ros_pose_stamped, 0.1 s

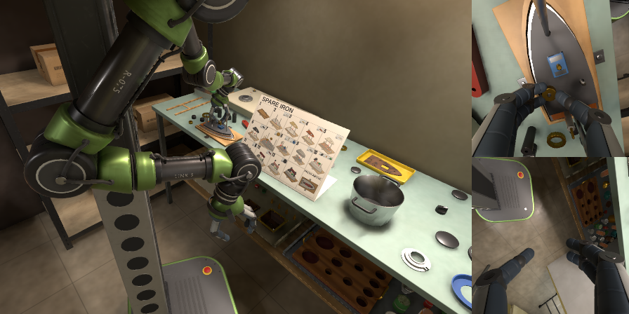R 161 -216 152, 31 1 -95, 95 4 31, 49, tips 0 -34 146, 12 32 147, -12 32 147. L 333 573 55, 1 0 -100, -100 1 -1, 12, tips 0 16 145, 12 -14 147, -12 -13 146. Base. Camera -29 -694 775, 28 76 -59, 95 -31 4
right_pose: {position: {x: 0.1613, y: -0.2160, z: 0.1521}, orientation: {x: 0.684, y: 0.712, z: 0.111, w: 0.109}}
right_gripper: {position: 0.0493}
right_thumb: {thumb_x: 0.0000, thumb_y: -0.0339, thumb_z: 0.1458}
right_index: {index_x: 0.0115, index_y: 0.0325, index_z: 0.1467}
right_middle: {middle_x: -0.0115, middle_y: 0.0325, middle_z: 0.1467}
left_pose: {position: {x: 0.3327, y: 0.5733, z: 0.0555}, orientation: {x: -0.705, y: 0.709, z: -0.003, w: 0.005}}
left_gripper: {position: 0.0124}
left_thumb: {thumb_x: 0.0000, thumb_y: 0.0159, thumb_z: 0.1449}
left_index: {index_x: 0.0115, index_y: -0.0138, index_z: 0.1469}
left_middle: {middle_x: -0.0115, middle_y: -0.0134, middle_z: 0.1464}
base: {forward: 0.0000, left: 0.0000, turn_left: 0.000}

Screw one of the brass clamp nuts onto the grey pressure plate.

right_pose: {position: {x: 0.1614, y: -0.2161, z: 0.1520}, orientation: {x: 0.684, y: 0.712, z: 0.112, w: 0.109}}
right_gripper: {position: 0.0495}
right_thumb: {thumb_x: 0.0000, thumb_y: -0.0342, thumb_z: 0.1459}
right_index: {index_x: 0.0115, index_y: 0.0328, index_z: 0.1467}
right_middle: {middle_x: -0.0115, middle_y: 0.0328, middle_z: 0.1467}
left_pose: {position: {x: 0.3326, y: 0.5721, z: 0.0557}, orientation: {x: -0.783, y: 0.622, z: -0.002, w: 0.005}}
left_gripper: {position: 0.0168}
left_thumb: {thumb_x: 0.0000, thumb_y: 0.0189, thumb_z: 0.1449}
left_index: {index_x: 0.0115, index_y: -0.0168, index_z: 0.1469}
left_middle: {middle_x: -0.0115, middle_y: -0.0164, middle_z: 0.1464}
base: {forward: -0.0001, left: 0.0000, turn_left: 0.000}
